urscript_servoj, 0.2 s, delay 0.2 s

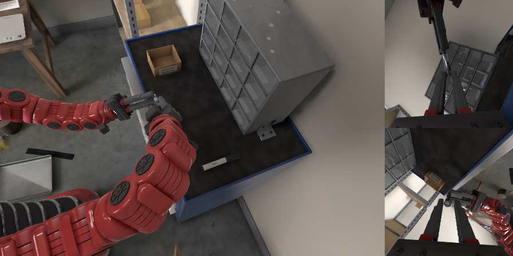R joints 12 23 -8 15 49 -36 -93, 699 67 159, 10 80 -60, -85 -25 -47, 24. L joints -54 -4 32 15 -100 -17 -75, 696 125 113, 84 -28 47, 29 -49 -82, 12. Torso joints 731. Camera 628 -257 699, 23 38 -90, 93 -37 8
servoj([0.2153, 0.3960, -0.1419, 0.2534, 0.8591, -0.6227, -1.6196]) # right
rq_move(178) # right
servoj([-0.9414, -0.0754, 0.5647, 0.2621, -1.7369, -0.3039, -1.3053]) # left
rq_move(217) # left
set_torso([0.731])

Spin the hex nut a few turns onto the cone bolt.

servoj([0.2063, 0.3957, -0.1340, 0.2537, 0.8697, -0.6224, -1.8429]) # right
rq_move(210) # right
rq_move(255) # left
